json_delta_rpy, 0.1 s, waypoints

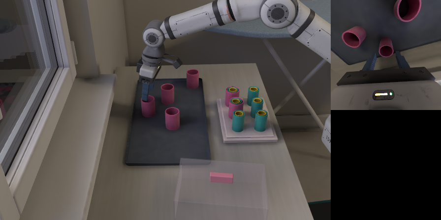R 736 -268 95, 16 -7 -98, 37 93 0, 56. Camera 796 889 821, -8 -82 -57, -99 13 -4

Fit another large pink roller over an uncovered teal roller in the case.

{"arm": {"position": {"x": 0.2, "y": 0.0, "z": -4.3}, "rotation": {"roll": -0.1, "pitch": -0.3, "yaw": 0.5}}}
